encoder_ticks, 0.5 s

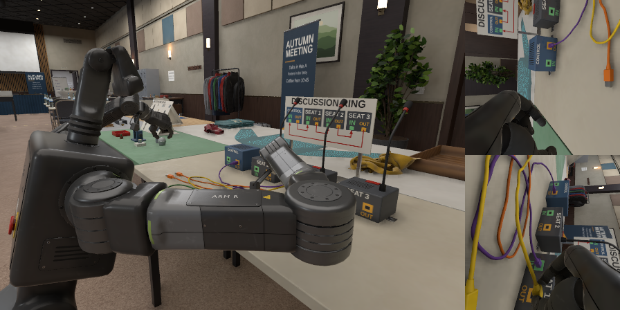R joints 110 49 -87 107 57 -43 -15, 657 -136 70, 72 -16 -67, 28 96 7, 3, tips 14 32 124, 16 57 125, 6 45 63, -10 43 56, -22 42 51. L joints 130 90 -80 128 69 -83 -6, 465 441 161, 30 60 -75, -90 45 0, 19, tips 15 -23 124, 16 -71 125, 6 -43 74, -10 -40 66, -22 -39 60. Torso joints 110. Base. Camera 15 -660 365, 58 77 -24, 80 -60 0
3302,2603,1053,3270,2700,1560,1877,3,14,32,124,16,57,125,6,45,63,-10,43,56,-22,42,51,3530,3072,1139,3503,2830,1103,1982,19,15,-23,124,16,-71,125,6,-43,74,-10,-40,66,-22,-39,60,110,0,0,2048

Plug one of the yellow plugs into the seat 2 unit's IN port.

3301,2448,1044,3195,2722,1595,1839,0,16,46,120,18,43,121,6,45,63,-10,43,56,-21,42,51,3528,3072,1137,3504,2829,1105,1982,19,15,-23,124,15,-71,125,6,-44,74,-10,-40,65,-21,-39,59,110,0,0,2048
